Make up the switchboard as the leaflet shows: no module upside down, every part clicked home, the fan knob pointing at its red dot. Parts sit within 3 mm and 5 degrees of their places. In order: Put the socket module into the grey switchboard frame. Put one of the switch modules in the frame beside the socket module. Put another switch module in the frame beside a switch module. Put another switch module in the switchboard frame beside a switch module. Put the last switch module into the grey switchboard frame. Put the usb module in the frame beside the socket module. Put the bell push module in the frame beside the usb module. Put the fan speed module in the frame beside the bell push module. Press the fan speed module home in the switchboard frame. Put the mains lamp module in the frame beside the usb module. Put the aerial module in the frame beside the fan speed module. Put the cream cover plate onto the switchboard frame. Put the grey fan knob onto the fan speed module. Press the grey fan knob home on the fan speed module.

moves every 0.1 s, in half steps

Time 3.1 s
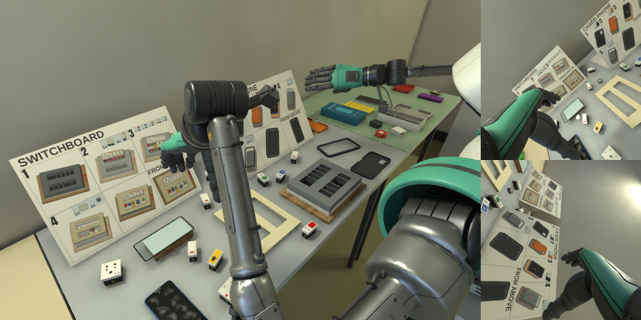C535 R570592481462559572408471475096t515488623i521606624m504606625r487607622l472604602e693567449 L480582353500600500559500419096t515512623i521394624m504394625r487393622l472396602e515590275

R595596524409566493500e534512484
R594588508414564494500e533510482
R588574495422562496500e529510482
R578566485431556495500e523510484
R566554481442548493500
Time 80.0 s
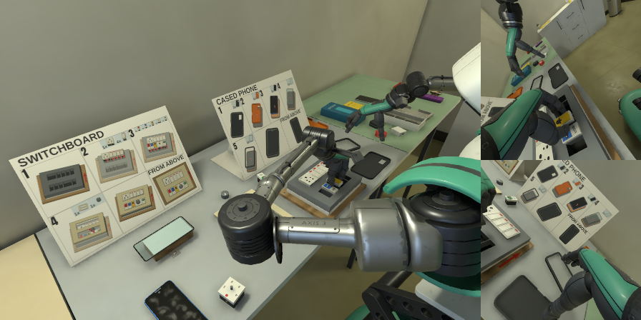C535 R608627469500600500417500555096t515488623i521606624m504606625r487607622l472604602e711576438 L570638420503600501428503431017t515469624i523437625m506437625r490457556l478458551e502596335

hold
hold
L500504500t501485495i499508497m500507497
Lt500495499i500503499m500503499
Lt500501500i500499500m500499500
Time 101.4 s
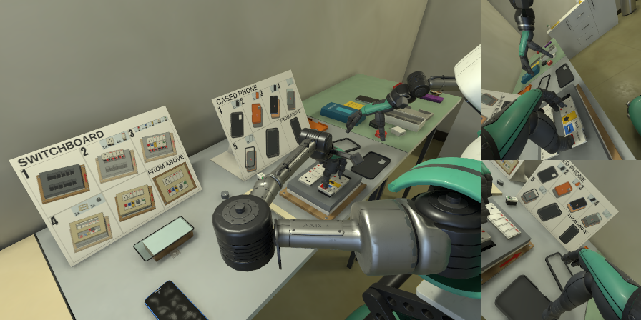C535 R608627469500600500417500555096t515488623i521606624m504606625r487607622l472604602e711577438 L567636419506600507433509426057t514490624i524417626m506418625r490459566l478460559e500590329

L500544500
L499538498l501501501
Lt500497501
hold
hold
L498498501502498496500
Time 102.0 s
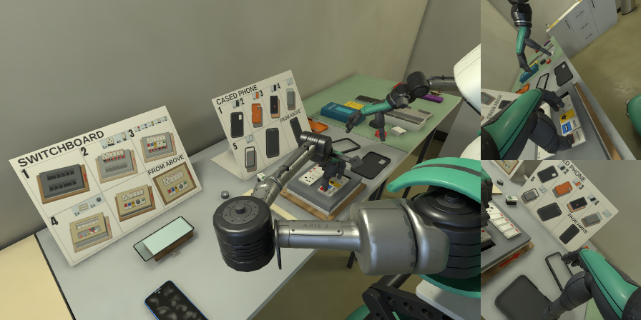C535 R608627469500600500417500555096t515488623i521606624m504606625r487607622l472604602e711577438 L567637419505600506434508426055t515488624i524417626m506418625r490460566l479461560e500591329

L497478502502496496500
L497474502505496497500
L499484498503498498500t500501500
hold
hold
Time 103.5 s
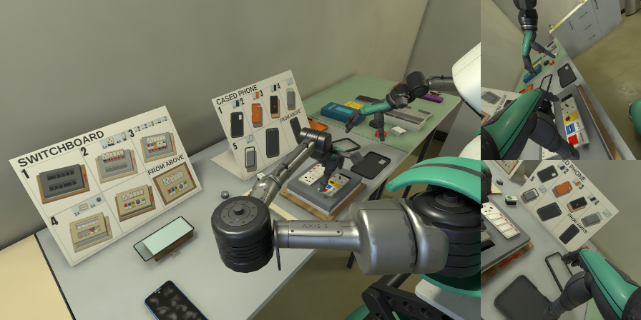C535 R608627469500600500417500555096t515488623i521606624m504606625r487607622l472604602e711577438 L567634419507599508436510424072t515512623i516394624m506456575r490460566l479461560e500591328

L455492518498468501500t500487502i500508502
L414488536495440503500t500485501i500511501e496480486
L389490545493426504500t500494500i500512501e496480490
L384496548493422504500t500497500i500505500e498486501
L384500548494422501500t500499500
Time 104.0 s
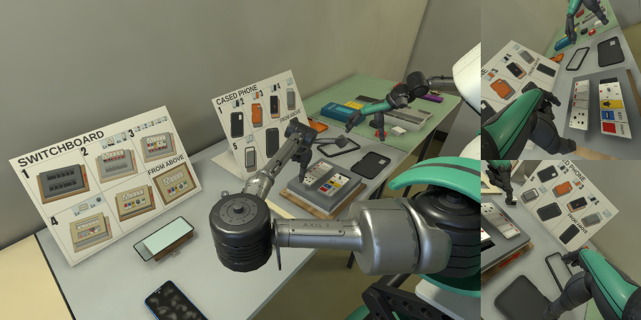C535 R608627469500600500417500555096t515488623i521606624m504606625r487607622l472604602e711577438 L543632429501600505486505401051t515498625i515408626m506456574r490460566l479461560e499587326

L384504548494422501500t500492500i500505500r500500499l500500499
L386514547494422501500t500498500i500502500r500501500l500499500
L393524544494424501500t500495500i500505500r500500499
L423538531494438501500t500502500i499500500r500500501e509508541
L457544517497456502500t500502500
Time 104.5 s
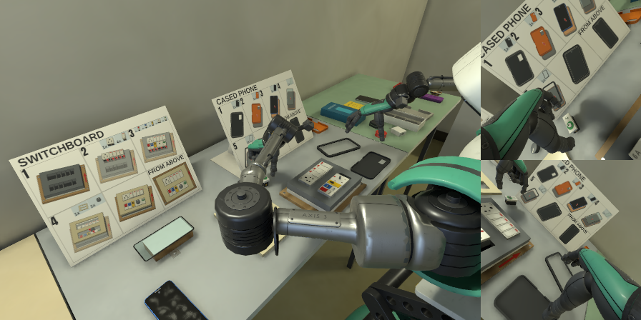C535 R608627470500600500417500555096t515488623i521606624m504606625r487607622l472604602e711576438 L518638439501600500547500412045t515494625i515411626m506456574r490460566l479460560e501589335

L484530508499478503500i500499500l500501500
L496514500
Lr500500499
L500500500500500500500
hold
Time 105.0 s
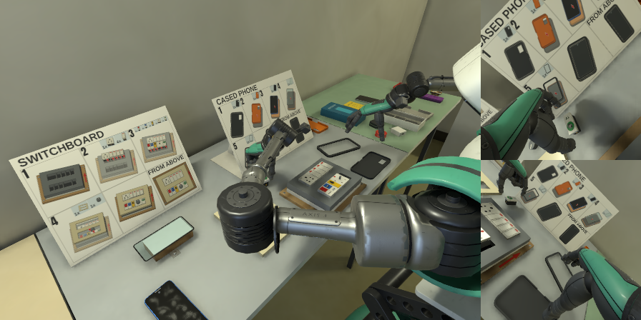C535 R608627469500600500417500555096t515488623i521606624m504606625r487607622l472604602e711576438 L516641440500600500552500415047t515496625i515411626m506456574r490460566l479461560e502590337

Lt500498500i500502500
L501510502t500496500i500504500
L499520503i500504500
L498528501t500496500i500504500
L500528500t500497500i500504500
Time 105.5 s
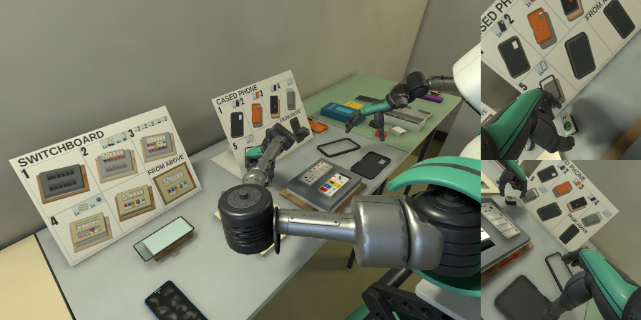C535 R608627469500600500417500555096t515488623i521606624m504606625r487607622l472604602e711576438 L516645441500600500552500415041t515492625i515415626m506456574r490460566l479461560e502591337

L502522499t500497500i500504500
L502514499t500497500i500504500
Lt500497500i500505500
L500502500t500497500i500505500
Lt500497500i500505500
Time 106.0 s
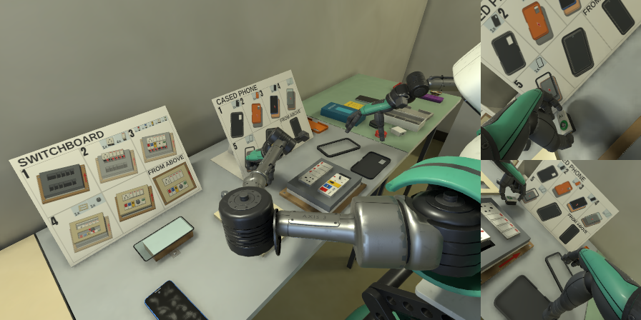C535 R608627469500600500417500555096t515488623i521606624m504606625r487607622l472604602e711576438 L517648441500600500552500415033t515487625i515422626m506456574r490460566l479461560e502593337

Lt500496500i500505500
Lt500496500i500505500
Lt500496500i500505500
Lt500496500i500506500
Lt500496499i500505499
Lt501488498i501512497m500500498r500500498l500499498
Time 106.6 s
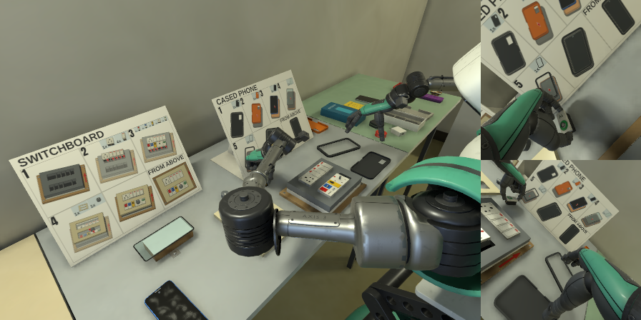C535 R608627469500600500417500555096t515488623i521606624m504606625r487607622l472604602e711576438 L517648441500600500552500414027t515484625i515427626m506456574r490460566l479461560e502593337

Lt501479496i502520495m500500497r500500497l501500497
L499494498t501478495i502521494l501499497
L500472500t501477495i502522494m500500497r500500497l501499497
L500448500500504500500m500500497r500500497
L509432499500526500500m500500497l500500498e492470486
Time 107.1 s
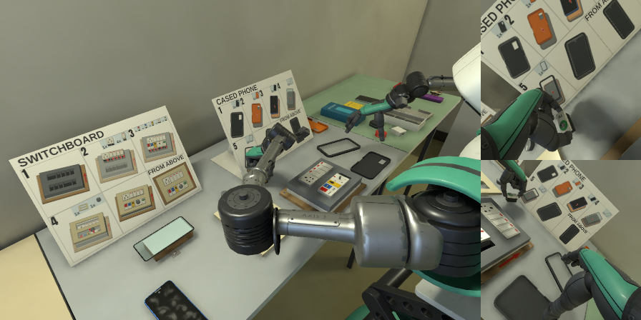C535 R608627469500600500417500555096t515488623i521606624m504606625r487607622l472604602e711576438 L516643441500600500551500414025t515483624i514429625m506456570r490460562l479460555e502591337

L520430497500550500500m500500497r500500497l500500498e490468480
L536444497500568500500e492476479
L550460493502576499500i504522494m500500497r500499497l500499498e496488486
L559474492501578497500e499496494
L563484492501578497500m500500497l500499498e501502506
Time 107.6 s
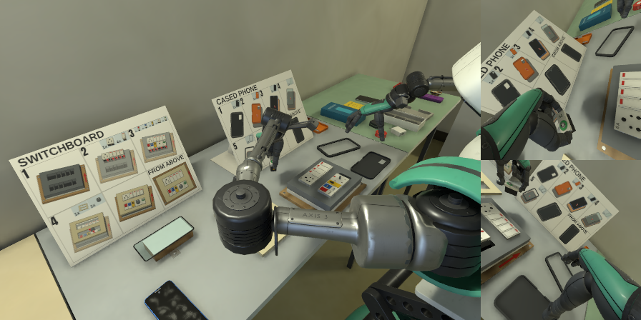C535 R608627469500600500417500555096t515488623i521606624m504606625r487607622l472604602e711577438 L526630439500600500495500400025t515483624i515429625m506456565r491459558l479459553e500586333

L566492493502578499500m500499498r499499498
L566496493502578499500
L567498491499580498500
L567498491499580498500
L567500491499578498500m500499499r500498499
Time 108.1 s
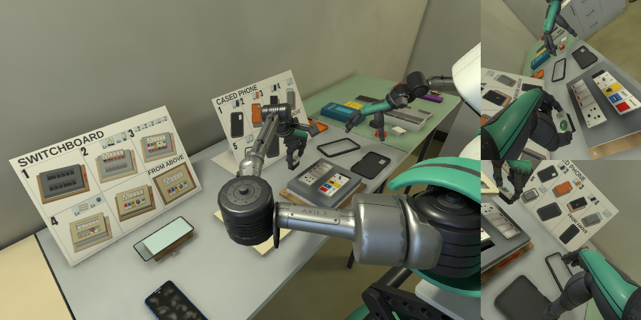C535 R608627469500600500417500555096t515488623i521606624m504606625r487607622l472604602e711577438 L544629437500600500431500428025t515483624i516429625m506455563r490458556l478459551e502589341

L567500491499578498500e523510556
L567500491500578500500e527506563
L566500493502578499500e534506566
L566500493502578499500e540506569
L566500493500578500500e546500571
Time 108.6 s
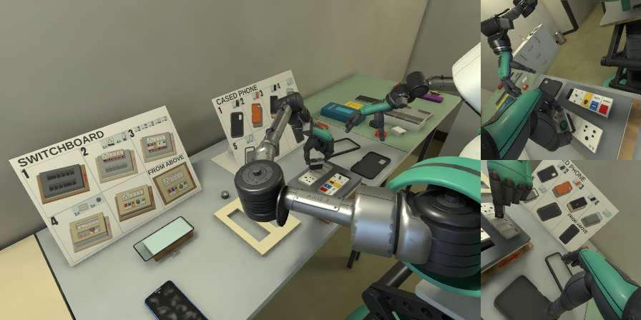C535 R608627470500600500417500555096t515488623i521606624m504606625r487607622l472604602e711576438 L561629435500600501401500490026t515483624i516429625m506454562r490457556l478459551e510591357

L566502490500578500500e551500572
L566500490500578500500e557498570
L566500493500578500500e563494569
L563504492500574500500e566492565
L550510493500560500500
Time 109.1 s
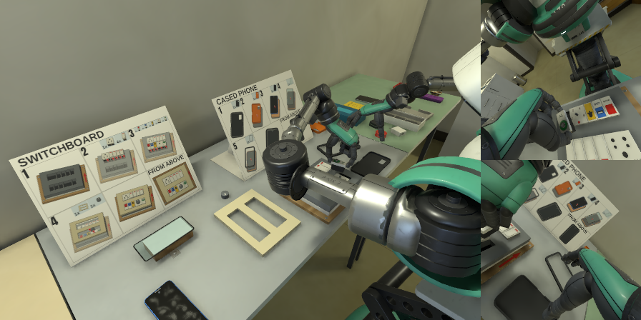C535 R608627469500600500417500555096t515488623i521606624m504606625r487607622l472604602e711577438 L578630432500600500418500557026t515483624i516429625m506454562r490457556l478459551e525591375

L535510495500542500500
L517508497500522500500
L506504499500508500500
hold
hold
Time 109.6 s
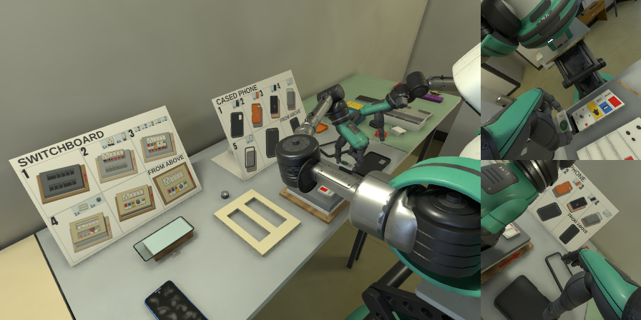C535 R608627469500600500417500555096t515488623i521606624m504606625r487607622l472604602e711577438 L583631432500600500431500572026t515483624i516429625m506454562r490457556l478459551e531591379

L501504497501498502500
L501510497
L501516497
L500518500
L500516500
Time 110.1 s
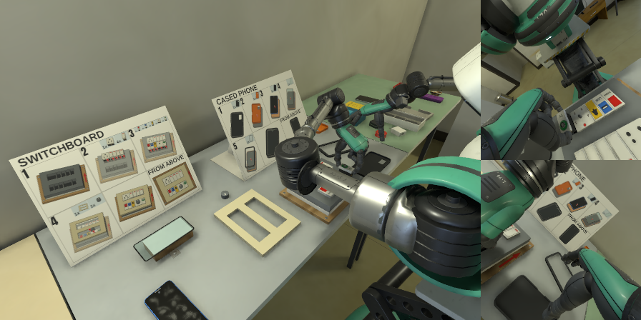C535 R608627469500600500417500555096t515488623i521606624m504606625r487607622l472604602e711577438 L583634431500600500430499572026t515483624i516429625m506454562r490457556l478459551e531592378

L500510500
L500506500t503477495
L500506500
L500512500
L499514498
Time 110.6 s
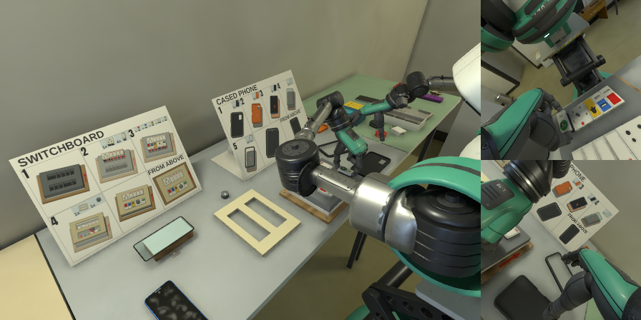C535 R608627469500600500417500555096t515488623i521606624m504606625r487607622l472604602e711577438 L583637431500600501430499572026t515483624i516429625m506454562r490457556l478459551e531594378

L499510498
hold
hold
L500504500t501489499i501511498
Lt500499500i500501500
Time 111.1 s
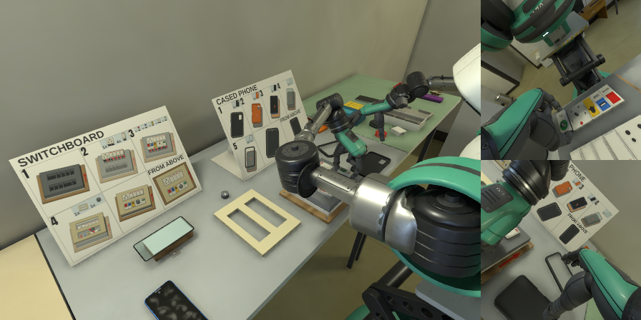C535 R608627469500600500417500555096t515488623i521606624m504606625r487607622l472604602e711576438 L583638431500600501430499572026t516483624i515428625m506454562r490457556l478459551e531594378

Lt500501500i500499500
Lt500501500i500498500
L500500500t500502500i500498500
L500496500t500502500i500498500
L500484500t500506500i500492500m500501504r500502504l500501502
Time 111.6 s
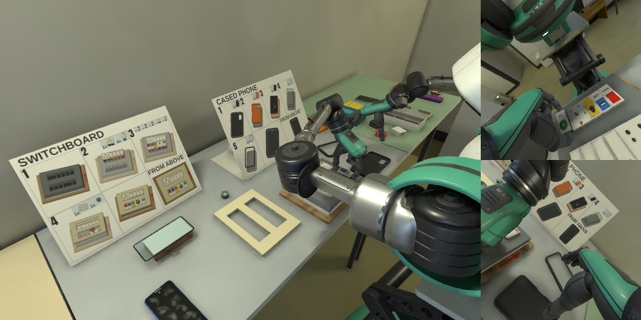C535 R608627470500600500417500555096t515488623i521606624m504606625r487607622l472604602e711577438 L583638431500600500430499572031t515486624i515425625m506454562r490457556l478459551e531594378

L497474502503500501500t500504500m500501506l500502505
L487470513506500506500t500502500r500502507
L476474526508500509500m500500506r500500504e501470506
L477488528508500509500m500500505r500500504l501500502
L480504521507500507500m500501505r500500502l501500502
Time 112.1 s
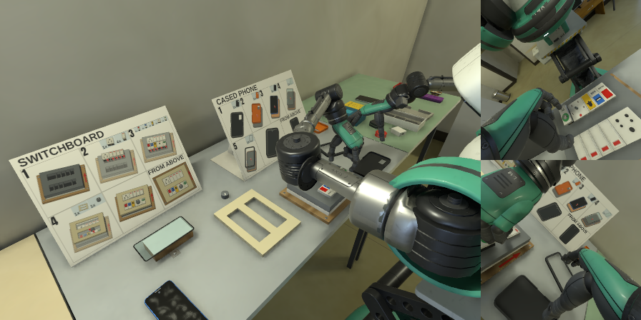C535 R608627469500600500417500555096t515488623i521606624m504606625r487607622l472604602e711577438 L579633436495600505430492571037t515489624i515418625m506456571r490459563l478461556e531589379

L490516511505500504500r500500502
L498522504r500500502l500500502
L501526502m500500501l500500502
L500528500r500501501
L500530500r500501501
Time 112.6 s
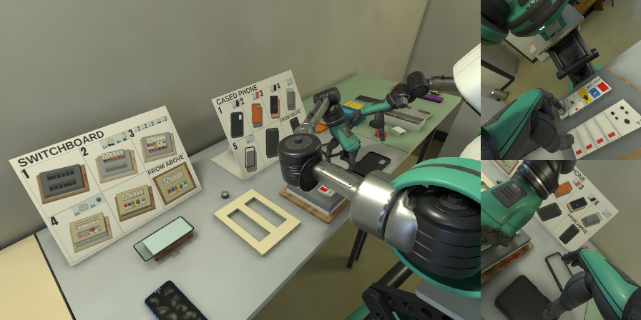C535 R608627469500600500417500555096t515488623i521606624m504606625r487607622l472604602e711577438 L578636437494600507431491571036t515489624i516418625m506456574r490459565l478461559e532591380

L498536501
L497532502i499499501
Li499497501
L497526502
Li500496501
Li500495501
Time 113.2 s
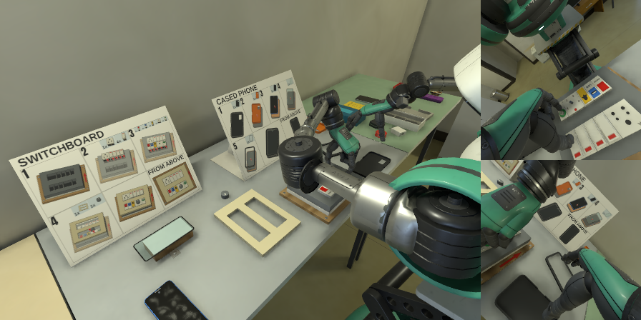C535 R608627469500600500417500555096t515488623i521606624m504606625r487607622l472604602e711577438 L578638437495600506431493572035t515489624i515421625m506456574r490460566l479461560e532592380

Rr500498500 Li500494501
Ri501500500m501500500r500480501l501492504
Ri502500500m502500500r501448487l503463506 Li500493502
Rr502437457l507439486
Ri502500500r502456447l507444457 Li500492502
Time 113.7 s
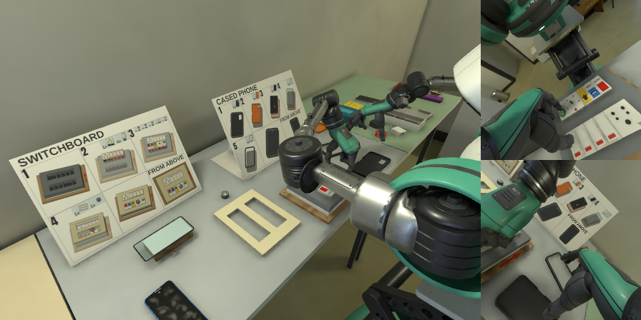C535 R608627469500600500417500555096t515488623i523606624m506606625r489546596l475553601e711577438 L578638437495600506431493572035t515489624i515421626m506456574r490460566l479461560e532592380

Rr502484459l505472452 Li500491501
Rr501498486l501496470
Rr500500498l500501493 Li500490500
R496500500t500502501i500494501m500497500r500500497l500500498 L498524501
R477502489501496502500t500508501i500489501m500492500r500501496 L494504499503494505500i500489500
